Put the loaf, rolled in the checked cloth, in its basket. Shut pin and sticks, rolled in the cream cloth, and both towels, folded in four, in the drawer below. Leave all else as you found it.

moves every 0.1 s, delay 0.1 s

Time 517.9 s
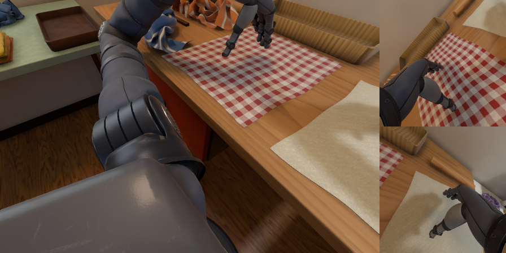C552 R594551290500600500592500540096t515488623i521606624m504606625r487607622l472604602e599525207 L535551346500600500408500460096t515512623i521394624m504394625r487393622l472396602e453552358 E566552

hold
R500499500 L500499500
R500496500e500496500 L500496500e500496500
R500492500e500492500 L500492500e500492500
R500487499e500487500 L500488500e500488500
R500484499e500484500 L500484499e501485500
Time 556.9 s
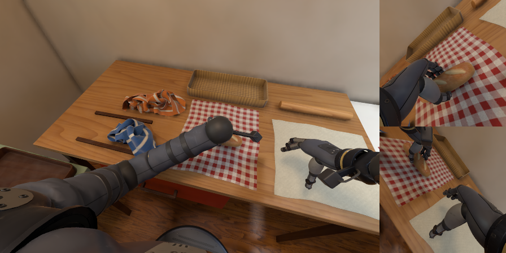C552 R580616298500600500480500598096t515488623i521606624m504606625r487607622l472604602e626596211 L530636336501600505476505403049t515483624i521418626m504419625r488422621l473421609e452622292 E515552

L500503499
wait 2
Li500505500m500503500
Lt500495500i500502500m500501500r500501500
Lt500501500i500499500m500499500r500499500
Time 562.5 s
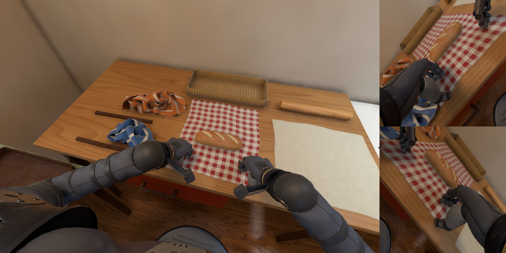C552 R547638297500600500489500599045t515517624i521577626m504576625r488578622l472579609e605620221 L494638312500600500445500417043t515482625i521425625m504424625r488423621l473422609e406618277 E515552

R500503501500500500500
hold
L500500500
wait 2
R500501500 L500501500
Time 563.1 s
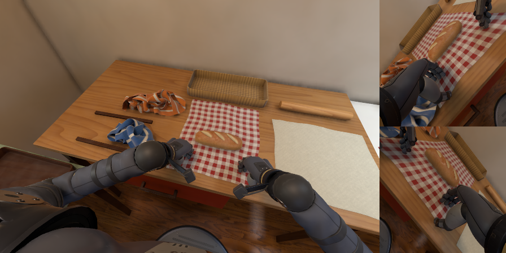C552 R547639297500600500489500599045t515517624i521577626m504576625r488578622l472579609e605620221 L494639312500600500445500417043t515482625i521425625m504424625r488423621l473422609e406618277 E515552

R500502500 L500503500
R500503500 L500504500
R500503500 L500503500
R500503500 L500503500
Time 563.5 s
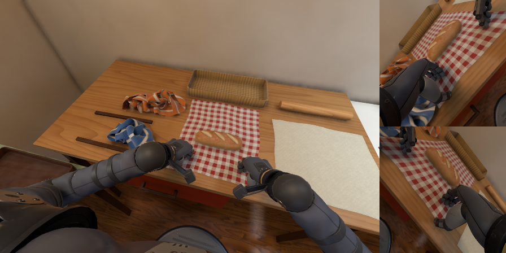C552 R547640297500600500489500599045t515517624i521577626m504576625r488578622l472579609e605620220 L494640312500600500445500417043t515482625i521425625m504424625r488423621l473422609e405618276 E515552

R500503500
L499502500499500501500
hold
Rm500501500 Lt499500500i501500500
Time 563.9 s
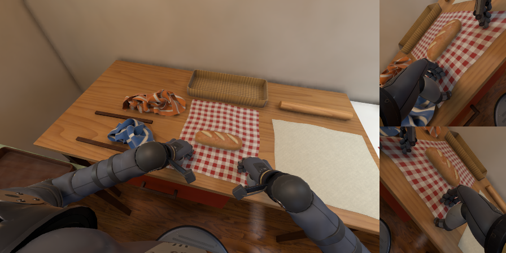C552 R547641297500600501489499599044t515517624i521577626m504576625r488578622l472579609e605620220 L494641312500600500445500417043t515482625i521424625m504424625r488423621l473422609e405618277 E515552

hold
Rt500503500i500497500m500497500r500496500l500497500 Lt500499500r500503500l500503500
Rt500511499i500494499m500497500r500493500l500494500 Lt501489498i500505499m500502500r500506500l500506500
Rt501521496i500488498m500495499 L500503500t502478495i499511498m500505499
R501503500t502529492i500484497m500492498r500495500l500495500 Lt502472492i499515497m500508498r500504500
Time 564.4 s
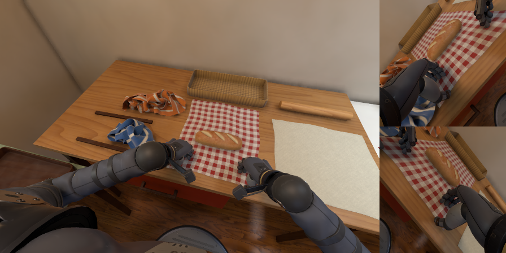C552 R547641297500600500489500599036t515523624i521573625m504574625r488573622l472575609e605620220 L494641313500600500445500417035t516476624i521426625m504425625r488428621l473426609e405618277 E515552

Ri500486497m500492498r500496500l500495500 L500502499i499513498m500508499r500503500l500503500
Rt501510497m500493499r500495500l500494500 Lt500491497i500509498m500506499r500505500l500505500
Rt500497502i500496500m500496501r500494500l500494500 Lt499503502i500503500m500503500r500506500l500506500
R500502500t499492504i500500501m500499501r500495500l500495500 L499502500t499507504i500500501m500501501r500505500l500506500
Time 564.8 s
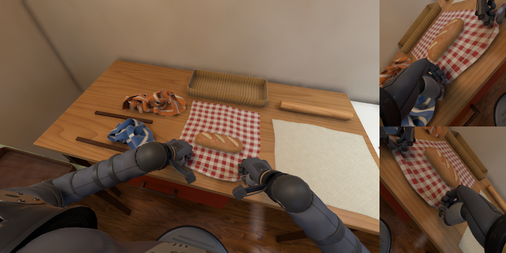C552 R547641297500600500489500599002t517546618i521561623m504565623r488567622l472568609e605620220 L494641312500600500445499417002t517454618i521439623m504434623r488433621l473431609e406618276 E515552

Rt499491504m500500501r500495500l500496500 Lt499509504i500499501r500504500
Rt499493503i500501501m500500501r500496500l500497500 Lt499508503i500498501r500503500l500503500
R501503500t499495502i500502501 L500503500i500498501m500500501
Rt500495501i500503501m500501501r500501500l500501500 Lt500505501i500497501r500499500l500499500
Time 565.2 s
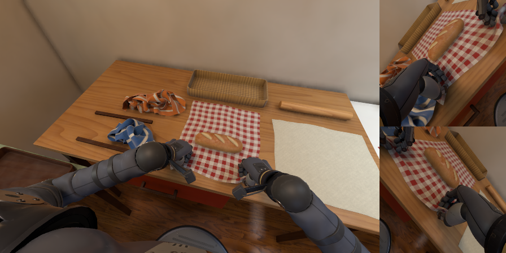C552 R547641297500600501489499599011t516536622i521560624m504564624r488560622l472563609e605620220 L494641312500600500445500417011t516463622i521439623m504435624r488438621l473436610e405618276 E515552

Rt499492501i500506501m500503501r500506500l500505500 Lt500508502i500494502m500498502r500496500l500496500
Rt499490502i500507502m500504502r500508500l500507500 L499502500t499510502i500493502m500497501r500494500l500494500
Rt499491502i500507502l500506500 Lt499509502m500497501r500495500l500495500
R500503500t500491502i500507502m499504502 Lt499508501i501494501m500497501
Rt500492501i500507501m499504501 Lt500507501i501494501
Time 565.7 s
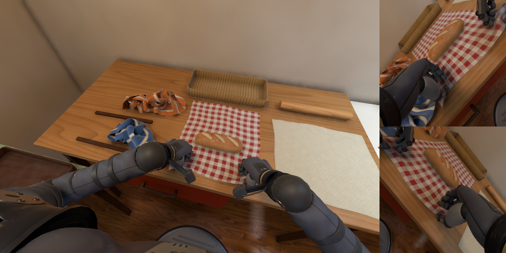C552 R547641298500600501489499599019t515530623i521564625m504565625r488568622l472569609e605620220 L494641312500600500445500417021t515471624i520436625m504433625r488433621l473431610e405618277 E515552

R500503500t500493501m499504501 Li501494501
R501503500t500499500i501502500m500501500r500496500l501496500 Lt500500501i500499501m500502501r500502500l500502500
Rt501510498i500495499m500497499r500493500l501493500 Lt501490498i500504499m500502499r500506500l500505500
Rt502521494i500489497m500494498 L500503500t502479494i499510497m500505498l500505500
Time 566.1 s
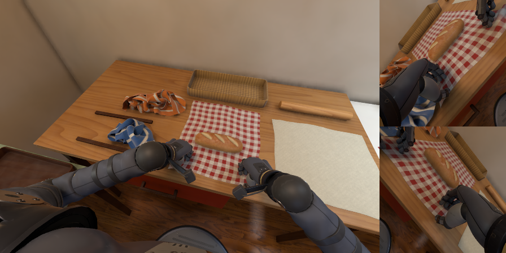C552 R547641297500600500489500599028t515525624i521568625m504568625r488568622l472570609e605620220 L494641312500600500445500417027t515474624i521433625m504432625r488432621l473430610e405618277 E515552

Rt503529490i500485496m500492498 Lt503472490i499514495m500508497r500504500l500505500
Ri500489497 Lt502481492i500510497r500502500
Rt501511496i500493498m500496499r500499500l500499500 L500501500t501489496i500507498m500505499r500502500l500503500
R500502500t501510496i499491497m500496499r500498500l500498500 L500502500i500508498r500502500
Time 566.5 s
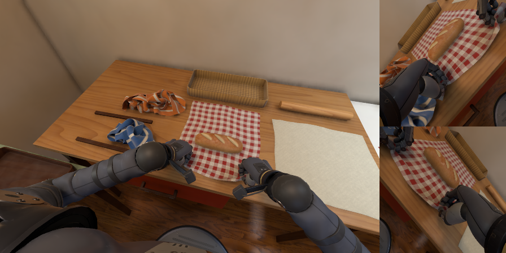C552 R547641297500600500489500599000t517546619i521559623m504561623r488562622l473564609e605620220 L494641312500600499445499417000t517455619i521441623m504439623r488438621l473436610e405618276 E515552

Ri499491497r500497500l500497500 Lt501489496i499509498m500502500r500503500l500502500
R500503500t500506498i499492498m500497500r500497500l500497500 Lt501492497r500503500l500503500
Rt500502500i500494499m500498500 Lt500496499i500506499m500501501r500503500
Rt500503500r500498500l500498500 Lt500495498i500507498l500502500
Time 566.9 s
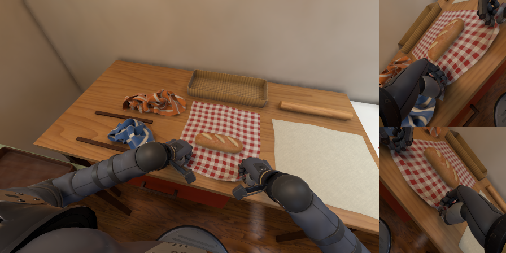C552 R547641297500600500489500599000t517546619i520559624m504560623r488559622l473561609e605620220 L494641312500600500445500417000t517455620i520441624m504441623r488441621l473439610e406618277 E515552

Rt501512496i500489497m501495499 Lt501488495i500510497m500503500r500502500l500502500
Rt501513494r500498500 Lt501486494i499511497m500504499
R500503500t501514493i499488496m500494498l500499500 L500502500t501485493i499512496
R500503500t501515493i499487495m500494498r500498500l500498500 Lt501484493m500504499r500501500l500501500
Li500513496r500502500l500502500
Rt502516493m500494498 Li500514495m500504498
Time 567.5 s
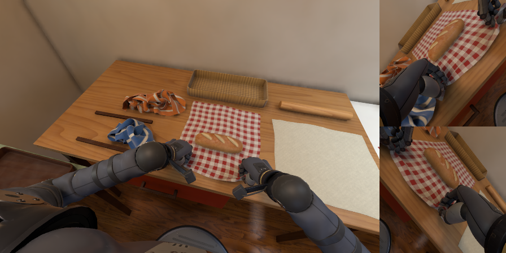C552 R547641297500600501489499599000t516545621i520558624m504559624r488555622l473557609e605620220 L494641312500600500445500417000t516455621i520442624m504444624r488444621l473443610e406618276 E515552

Ri500486495r500499500l500499500 Lt502483492m500504498r500502500
Lm500504498l500501500
R501503500l500499500
Rt502517492m501493498r500499500
Lt501482492
hold
Ri499485495r500499500l500499500 Li499515495m501503499
R500503500 Lm501504499r500501500l500501500
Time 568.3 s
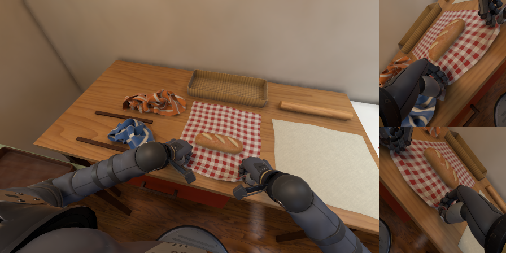C552 R547641297500600501489499599000t517545621i521558625m504558625r488554622l472556609e605620220 L494641312500600500445500417000t517455621i521442625m504445623r488447621l473445610e406618277 E515552

Rm500493497
Rt501519491i499485494r500499500l500499500 Lt501481491i499516494
Lm500504498r500501500l500501500
Rm500493497
R501501500498500500500 L498502499499500501500
R502499499497500500500i499484494 L497500497498500501500
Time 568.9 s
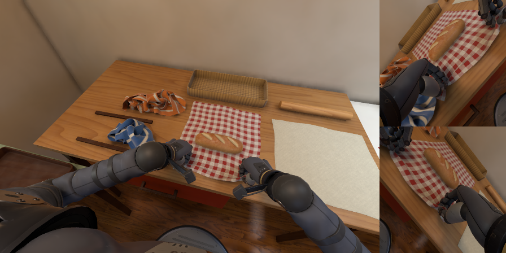C552 R547641297500600500489500599000t517545621i521558625m504557625r488552622l472554609e605620220 L494641312500600500445500417000t517456622i520442625m504446623r488448621l473446610e406618277 E515552

R502497498496500499500 L496497495497500502500
R501495496495500499500 L496495491497500503500
R498495491494500499500m501493497r500499500 L496495487496500504500
R497495487494500499500l500499500 L496496486495500504500
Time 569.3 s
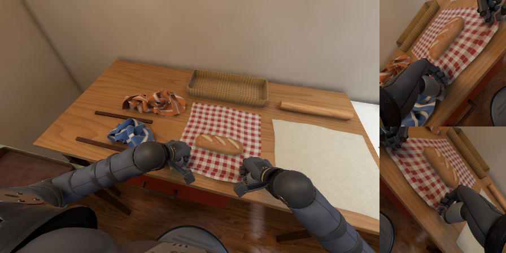C553 R548639295501600494489506599000t517545621i522558626m504557625r488552622l472554609e605620222 L493639309497600496445495417000t517455622i520442626m504446624r488448621l473446610e406618277 E515552

R496496487494500500500 L497497488494500504500t502481491
R498496491494500500500m500493497 L498496492495500503500
R500494497 L500493498
R501491502 L501491503m500505498
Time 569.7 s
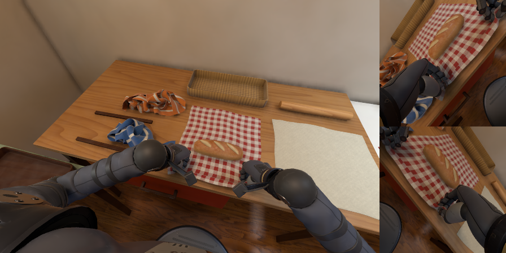C552 R546637291501599486489514598000t517545621i522558626m504556625r488552622l472553609e603620225 L491637304492599488445486417000t517455622i521442626m504446624r488448621l473446610e408619278 E515552

R501488505 L501488505
R501486506 L501486507i499517493r500501500l500501500
R502485508 L501486508t502480490
R503486509 L502486509
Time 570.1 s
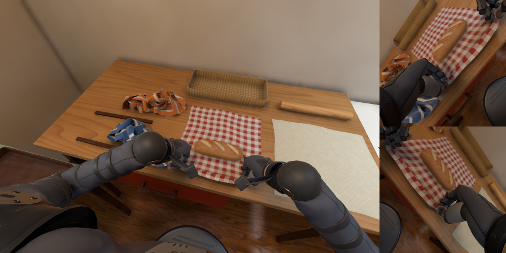C552 R547632293501599485489515598000t517545621i522558626m504556625r488552622l472553609e603620230 L492632307492599488445486417000t516455622i520442626m504446624r488449621l473447610e411619282 E515552

R503487509 L502486509
R502488510 L502487510
R502489510 L502489510
R503490510499500499500 L502491510499500501500
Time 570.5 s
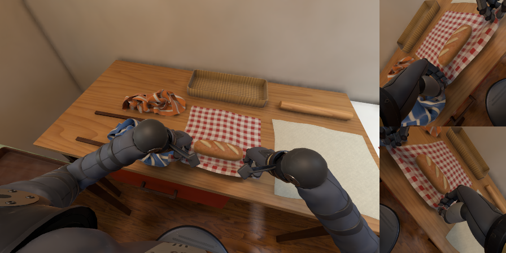C552 R548627297501599486489515598000t517545621i522558626m504556625r488552622l472553609e602619236 L493627311492599488445486418000t516455622i519441626m504446624r488449621l473447610e415618287 E515552

R503491511e506489517 L503492511e506494513
R503492512499500500500e512484517 L503492512499500501500e502488517
R504493513e514482516 L503492513e498484519
R504493513499500500500t501519491e511484515 L503493514499500501500e497483518
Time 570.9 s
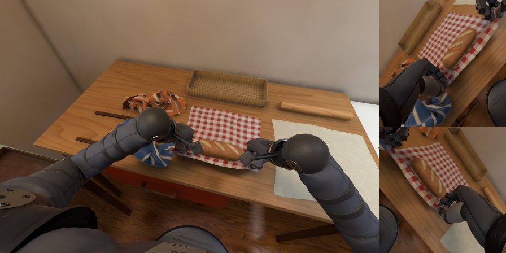C552 R549623302502599484489516598000t517545621i522558626m504556625r488552622l472553609e604615243 L494623315491599487446484418000t516455622i519441626m504446624r488449621l473447610e417615293 E515552

R504495513498500500500e506488513 L503495514e498486515
R503497514 L503497514499500500500e500489512
R503498514499500500500 L503499513499500500500e502493508
R503499513499500500500 L503499513499500501500
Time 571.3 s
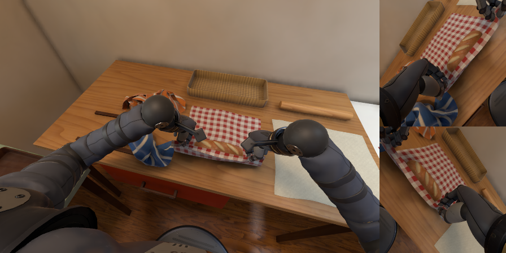C552 R550621307502598482489518598000t517545622i522558626m504556625r488552622l472553609e607610249 L495621321490598485446482418000t516455622i519441626m504446624r488449621l473447610e417609299 E515552

R504500513499500500500 L503500513499500501500
R504501514499500500500 L503501514499500501500
R504502513498500499500 L503502514499500501500
R503502512 L503502512
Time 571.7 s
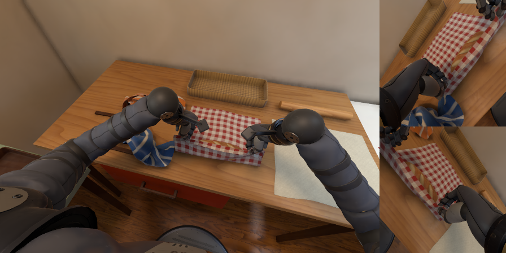C552 R552621313502598480489520597000t517545622i522558626m504556625r488552622l472553609e606609252 L497621327489598484446480418000t516455622i519441626m504446624r488449621l473447610e419607302 E515552

R502502509 L502502509499500500500
R502502506 L501501506
hold
hold
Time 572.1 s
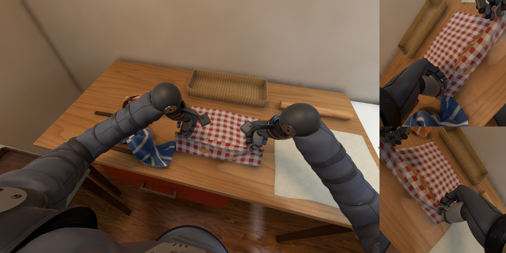C552 R553622317502598479489521597000t517545622i522558626m504556625r488552622l472553609e605608254 L498622330488598482446479419000t516455622i519441626m504446624r488449621l473447610e420607303 E515552

L500500500
hold
R500500500
R501500502499500500500 L500500502499500501500
R501500505498500500500 L501500505
R502500510497500500500 L502500509498501501500
R502500513497499500500 L503501512497501502500
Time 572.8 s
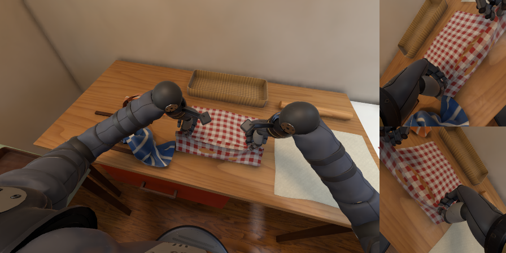C552 R553622318502597478489523597000t517545622i522558626m504556625r488552622l472553609e604608255 L498622331488598482446478419000t516455622i519441626m504446624r488449621l473447610e421606304 E515552

R503500514496499499500 L504501514497501502500
R503501514496499499500 L504501514497501502500
R503502513496499499500 L503501513497502503500
R503502513496499500500t501519491 L503501513496501503500
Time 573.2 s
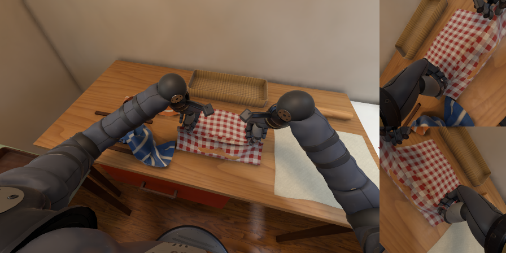C552 R554622323503596472488528595000t517545622i522558626m504556625r488552622l472553609e603606260 L499622337485596478446473421000t516455622i519441626m504446624r488449621l473447610e424605307 E515552

R503501513496499500500 L503502513496501502500
R503502513497499500500 L503503513497501502500
R503503512496499499500i498483493 L503504512497501503500
R503505512496500499500 L503504512497500503500
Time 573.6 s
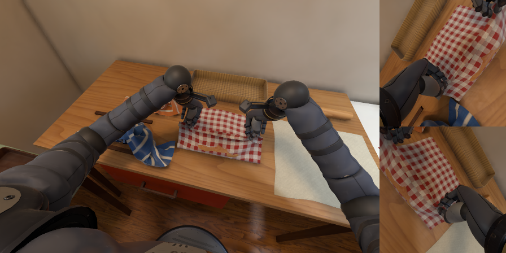C553 R555623329504594467487534593000t517545622i522558626m504556625r488552622l472553609e600604265 L501623342481594473445466423000t516455622i519441626m504446624r488449621l473447610e428603310 E515552

R503507512496500499500 L503507512496500503500
R503510512495500499500r500499500 L503510512496500503500
R503510510495500499500 L503511510496500503500
R502511508495500499500 L502511508497500503500
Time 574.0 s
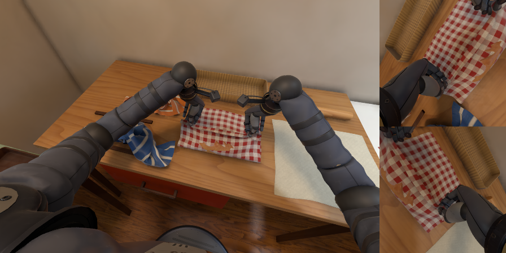C552 R557626334505592460487540591000t516546621i520558626m504555624r488551622l472553609e598602269 L502626347476591467447460426000t516455622i519441626m504446624r488449621l473447610e433601312 E515552

R501512506496500499500 L501511505497500502500
R501511504497500499500 L500511504498500502500
R501509502 L500509503498500501500
R500506501499500500500 L500507501499500501500
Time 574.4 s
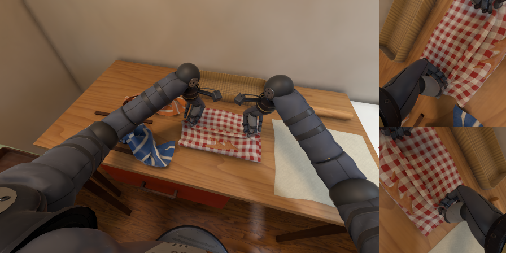C552 R557631336506589454488546588000t516546621i520558626m504555624r488551622l472553609e595601271 L502631349473589463448454428000t516455622i519441626m504446624r488449621l473447610e436601313 E515552

R500504500 L500503500
hold
hold
L500500500
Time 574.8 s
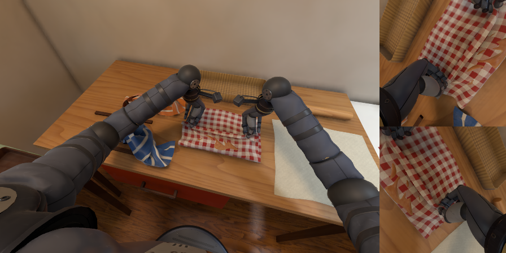C552 R557633336506588453488547587000t516546621i520558626m504555624r488551622l472553609e595602271 L503633350472588462449453428000t516455622i519441626m504446624r488449621l473447610e437601313 E515552

hold
R501502499 L500502500
R501504499 L499504499
R500507498 L499507498
R500509498500499499500 L499509498
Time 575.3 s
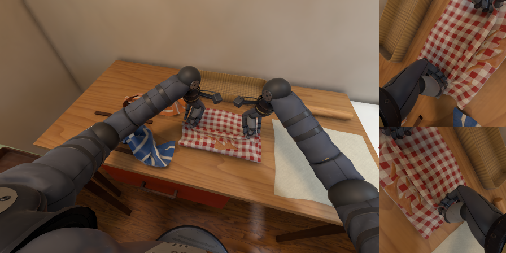C552 R557634336506588453488547587000t516546621i520558626m504555624r488551622l472553609e595602271 L503634350472588462449453428000t516455622i519441626m504446624r488449621l473447610e437601313 E515552

R500510497 L499511497
R500510497500500500500 L498510497
R499508497 L499507497
R500505497 L499505498
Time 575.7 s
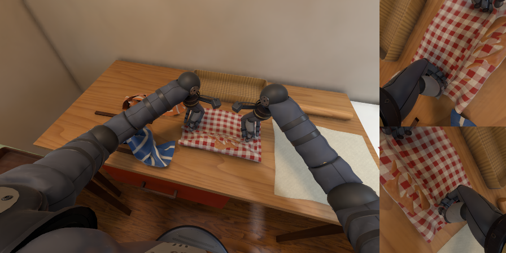C552 R557638335507588453487547587000t516546621i520558626m504555624r488551622l472553609e595604269 L502638348472588462449453428000t516455622i519441626m504446624r488449621l473447610e436603311 E515552

L499503498
hold
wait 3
Rt502514493i500485494m500496498r500502500l500502500 Lt501485493i501515495m501502499r500498500l500498500
Rt500500499i501496498m500503500r499509500l499507501 Lt500499499i501505498m501495501r499491501l499492500
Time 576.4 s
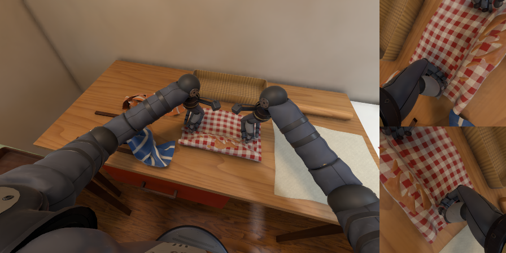C552 R557639334507588454487547587000t516546621i520558626m504555624r488551622l472553609e595605269 L502639348472588462449453428000t516455622i519441626m504446624r488449621l473447610e435604310 E515552

Rt499485503i501506500m500511501r500514500l500514500 Lt498514502i501494499m500489501r500489500l499487500
Rt499480503i501509500m500512501r500510500 Lt498519503i500491500m500488501r500487500l500487500
Rt499481503i501510500m500509501r500509500 Lt498518503i500490501m500491501r500490500l501491500
R499500500t499491501i500505500l501505500 Lt499509501i500495500r500494500
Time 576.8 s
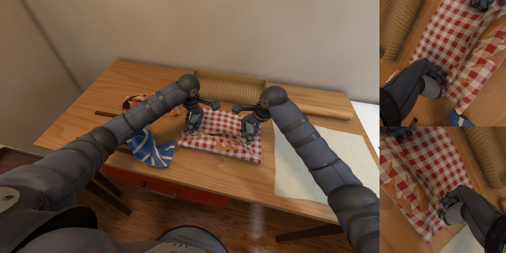C552 R557639334507588453487547587014t516535624i521563625m504564625r487563622l472565609e595605268 L502639348472588462449453428014t515465623i521437625m504437625r488438622l472435610e435604310 E515552

Rm500501500 Lt500502500i500497500
Rt500501500l500502500
Rt500501500
Li500498501
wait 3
R501494503501500500500 L500494503500500499500i500497500
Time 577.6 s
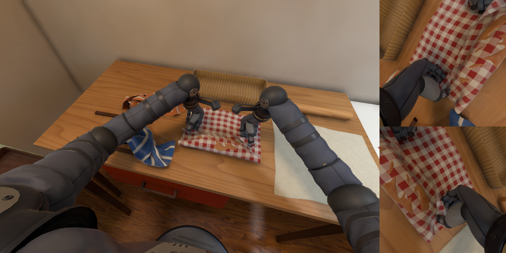C552 R557639334507588453487547587025t515526625i521567625m504567625r487568622l472570609e595605269 L502639348472588462449453428025t515474624i521434625m504433625r487432622l473431610e435604311 E515552

R502487506502500500500 L501487506501500498500
R504478508503500501500 L501479510502500498500i500499500
R504474508505500501500 L500475510503501498500i500501500
R503474504508501501500 L498474506505502496500i500502500
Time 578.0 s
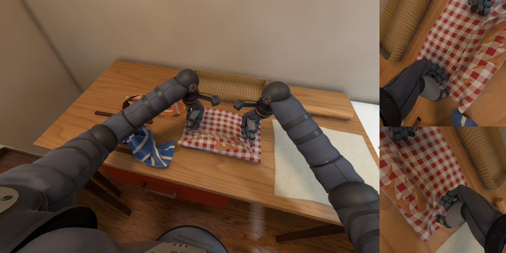C553 R558634336506589456487545588026t515526625i521568625m504567625r487568622l472570609e596603270 L502634350474589463448455428027t515474624i521431625m504432626r488432622l473431610e435602312 E515552

R500476498511502501500 L495477501506503495500
R498478494513502501500 L493480499506504495500
R497480492514502502500 L492483498506505495500
R497483491514502502500 L492485498506505494500
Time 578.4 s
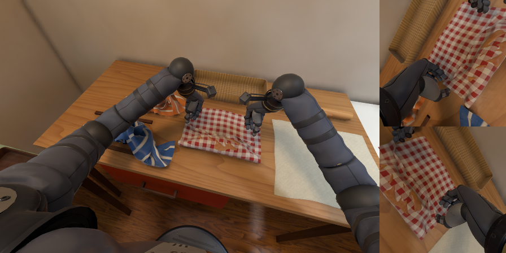C552 R558624337504595470488531594026t515526625i521568625m504567625r487568622l472570609e599602268 L501624352479593472442464427026t515474624i521433625m504432626r488432622l473431610e432600313 E515552

R495485490514502502500 L491487498507505494500
R494489489514503501500 L490488499507504494500
R493493489514503501500t500497500i500503500m500503500r500503500l500503500 L488489500506504495500t500502500i500498500m500498500r500498500l500497500
R492496489514503501500 L488490501505506495500
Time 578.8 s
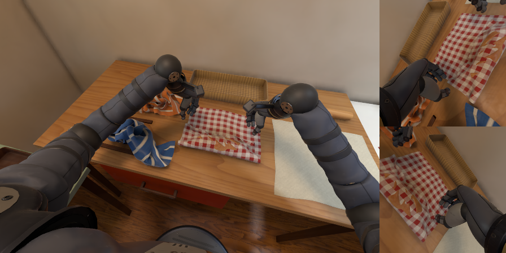C552 R556617334501600490491510599026t515526625i521568625m504567625r487568622l472570609e603605260 L497618352485597483434477428026t515474624i521433625m504432626r488432622l473431610e424600310 E515552

R491499489514503501500t500497500i500503500m500503500r500503500l500503500 L488492502505507495500t500504500i500496500m500497500r500497500l500496500
R487501488513503501500t500495500i500505500m500505500r500505500l500505500 L487492503504508495500t500504500i500496500m500496500r500496500l500496500
R484501487513503501500t500497500i500503500m500503500r500503500l500503500 L485493504503509496500
R480501487514503500500t500492500i500507500m500507500r500508500l500507500 L483493506503509496500t500505500i500496500m500495500r500495500l500496500
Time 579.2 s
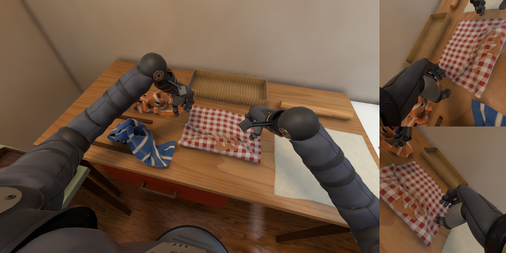C552 R552616330500599511496489599034t515522625i521572625m504572625r487572622l472574609e604611252 L492615353491599491426487434033t515477624i521429625m504429626r487429622l473426610e416599307 E515552

R478502486514503500500t500497500i500502500m500503500r500503500l500503500 L482494507504508495500t500503500m500497500r500497500
R476503486513503500500t500492500i500508500m500508500r500508500l501506500 L482495507504508495500t500505500i500495500m500495500r500495500l500495500
R476503487512503500500t501497500i500502500m500502500r500502500l500502500 L483496507503508496500t500503500i500497500m500498500r500497500l499497500
R481503490510503500500t501493500i500507500m500506500r500506499l500507500e489511490 L486498506502506497500t500504500i500496500m500497500r500497500l500496500
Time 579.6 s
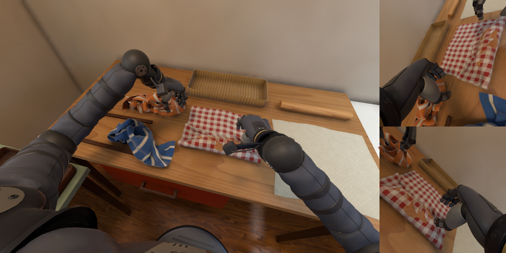C552 R543617325501595531500469595046t514516625i521578625m504578626r487578622l472580609e600617245 L485612356497600497418496443042t515482624i521424625m504424626r487424622l473422610e408598304 E515552

R487502493507502501500i500504500m500504500l500505500 L491499505501504498500r500498500
R494501496t500496500 L496500502501502499500
L499500501
R500500500 L500500500
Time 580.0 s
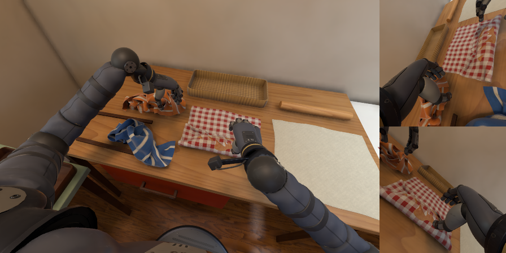C552 R537618322501591541503459591059t515510625i521584626m504584626r487584621l472587609e597621241 L481611358500600500414500449049t515485624i521421625m504421626r487420622l473418610e405597302 E515552

hold
Ri500501500
Rt516507501i501510499m500505501r500501501
Rt543530493i502531493m500516501r500512501l499503499
Rt553554477i504543484m500541496r499527498l496511496
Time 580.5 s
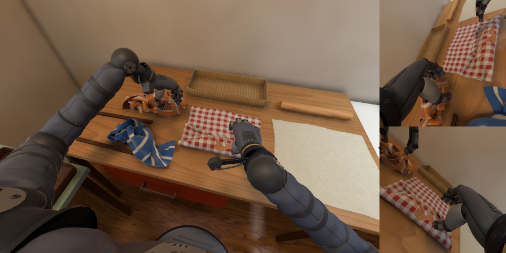C552 R537618322501591541503459591060t519510625i521587625m504585626r487585621l472587609e596621241 L481612358500600500414500449049t515485624i521421625m504421626r487420622l473418610e405597302 E515552

Rt535570460i504541478m500554484r497542488l491526486
Rt498567456i503524484m501544481r496545477l490530479
Rt485543470i502511491r497526485
Ri501508492m500510491r499511491
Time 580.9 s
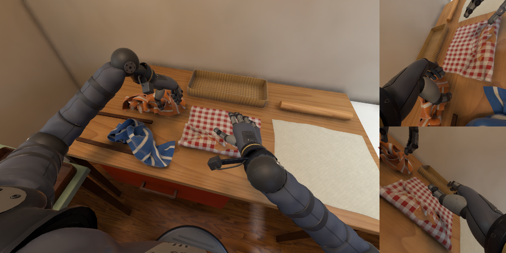C552 R537618322501591540503460591040t572583588i525636605m504641614r484629611l464611597e596621242 L481612358500600500414500449049t515485624i521421625m504421626r487420622l473418610e405597302 E515552

Rt493507495m500507493r499506494l498504495
R499501499t496502500
R495503496501500499500m500502497l499502498
R490507493
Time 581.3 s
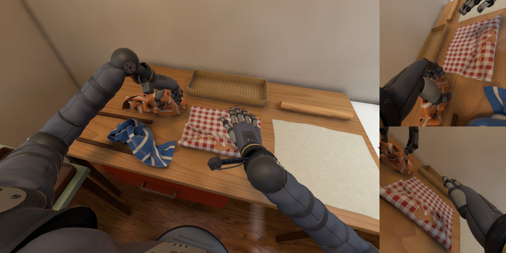C552 R536618322501591541503459591029t557604573i527643597m504653603r482644599l460622586e596621241 L481612358500600500414500449049t515485624i521421625m504421626r487420622l473418610e405597302 E515552

R484512489502501500500t499500500
R480517486503501500500m500499500
R479521485504501500500m500499500
R481524487504501500500m500504495
